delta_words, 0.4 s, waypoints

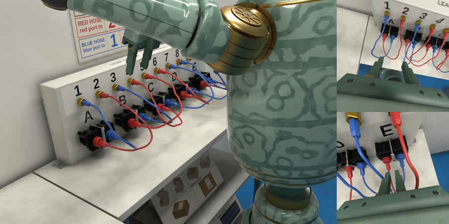R 195 409 1387, -39 87 31, 60 -1 80, 13. L -101 232 866, -30 93 23, 61 0 79, 50. Base. Camera 554, -3 40 92, 100 6 0

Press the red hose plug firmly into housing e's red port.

R left 25 down 34 away 1 tipaway 0 open 14 L right 0 B500500500
